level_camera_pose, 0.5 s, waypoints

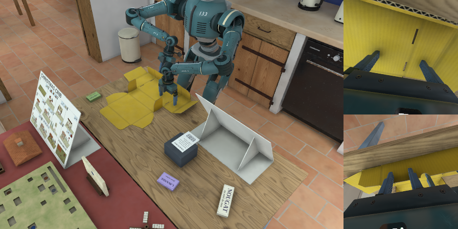R -51 949 1369, -27 93 -26, 68 -1 -73, 40. L -18 1001 1182, 0 100 0, 69 0 -72, 110. Base. Camera 1816, 0 69 72, 100 0 0
R487737592473593474568499427040 L496750546500600500569500428110 B500500500

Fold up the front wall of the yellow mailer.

R478745584481596482568500427040 L496753546501600501569500427110
